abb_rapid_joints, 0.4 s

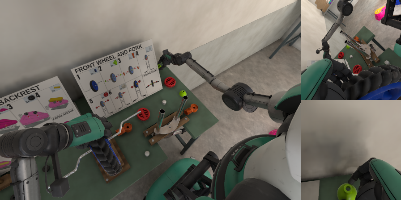R joints 40 15 -6 52 16 -42 43, 693 -307 41, 29 38 -88, 80 -61 0, 20, tips 16 21 124, 15 68 125, 7 44 65, -10 41 59, -22 41 53. L joints 36 62 -12 112 104 -93 -63, 411 254 307, 17 -2 -98, 12 99 0, 44, tips 16 -17 125, 21 -76 126, 4 -76 126, -12 -75 122, -28 -71 109. Torso joints 283. Base. Camera 193 259 804, 38 -39 -84, -65 -75 5
T_ROB_R: MoveAbsJ [40.1,15.3,-6.3,52.5,15.6,-42.2,42.8], vmax, fine, tool0;
T_ROB_R: g_MoveTo 20.0;
T_ROB_R: Set_thumb [15.7,20.8,124.1];
T_ROB_R: Set_index [15.3,67.9,125.4];
T_ROB_R: Set_middle [6.5,43.8,65.5];
T_ROB_R: Set_ring [-10.3,41.2,58.8];
T_ROB_R: Set_little [-21.6,40.6,53.1];
T_ROB_L: MoveAbsJ [35.6,62.1,-12.1,112.2,104.4,-93.2,-62.9], vmax, fine, tool0;
T_ROB_L: g_MoveTo 44.2;
T_ROB_L: Set_thumb [15.6,-16.9,124.6];
T_ROB_L: Set_index [20.7,-76.0,125.5];
T_ROB_L: Set_middle [3.6,-76.1,125.8];
T_ROB_L: Set_ring [-12.5,-75.1,121.6];
T_ROB_L: Set_little [-27.8,-70.8,109.3];
Set_torso [282.8];
Set_base [0.0,0.0,0.0];

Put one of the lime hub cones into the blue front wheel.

T_ROB_R: MoveAbsJ [40.2,14.4,-4.9,51.0,14.8,-42.0,41.5], vmax, fine, tool0;
T_ROB_R: g_MoveTo 4.7;
T_ROB_R: Set_thumb [16.3,26.8,123.1];
T_ROB_R: Set_index [16.0,61.6,124.2];
T_ROB_R: Set_middle [6.5,43.8,65.8];
T_ROB_R: Set_ring [-10.5,41.5,58.7];
T_ROB_R: Set_little [-21.1,40.6,53.1];
T_ROB_L: MoveAbsJ [35.3,61.2,-12.0,112.0,103.6,-93.7,-62.9], vmax, fine, tool0;
T_ROB_L: g_MoveTo 29.3;
T_ROB_L: Set_thumb [16.1,-63.9,106.6];
T_ROB_L: Set_index [20.2,-48.2,117.6];
T_ROB_L: Set_middle [4.3,-60.0,120.8];
T_ROB_L: Set_ring [-12.2,-68.2,120.2];
T_ROB_L: Set_little [-27.7,-70.6,109.3];
Set_torso [301.7];
